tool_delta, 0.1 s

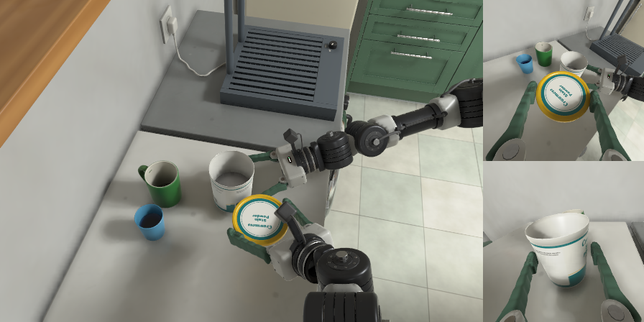R -12 809 546, -94 24 -23, -24 0 97, 115. L 41 693 380, -42 58 70, 85 0 52, 111. Camera 865, 0 80 61, 100 0 0

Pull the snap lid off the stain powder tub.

R500500500500500500509 L500500500500500500490
